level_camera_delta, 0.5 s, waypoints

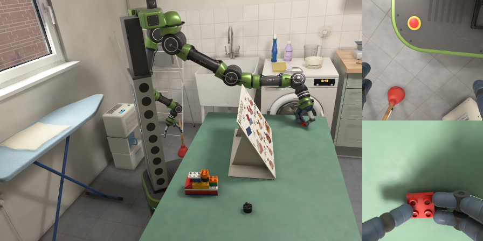R 589 738 1301, 2 100 -7, -26 7 96, 21, tips 0 -19 129, 12 19 130, -12 19 130. L -188 1105 1994, 4 100 1, -95 4 -31, 126, tips 0 75 145, 12 -74 147, -12 -74 147. Base. Camera 1627, -5 44 89, 99 11 0

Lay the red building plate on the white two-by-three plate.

R484392516499498499485t500503498i500498499m500498499 L500500500500500500500i500500500m500500500 B500500500
